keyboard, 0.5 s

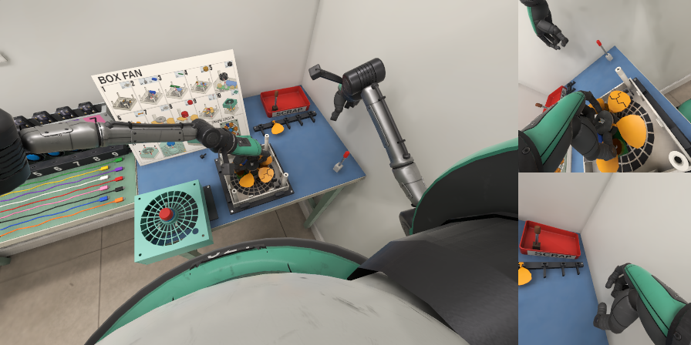R 245 454 489, 0 100 1, 38 -1 92, 18, tips 17 24 106, 17 70 108, 6 44 74, -10 40 66, -21 39 59. L -23 553 345, 1 100 0, -92 1 -40, 26, tips 17 -20 106, 16 -77 107, 6 -45 63, -10 -43 57, -22 -42 51. Base. Head -15 59. Camera 1421, 0 86 50, 100 0 0

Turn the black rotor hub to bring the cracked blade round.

L> d1 r4 w2 z3 thumb -1 1 1 index -1 -1 2
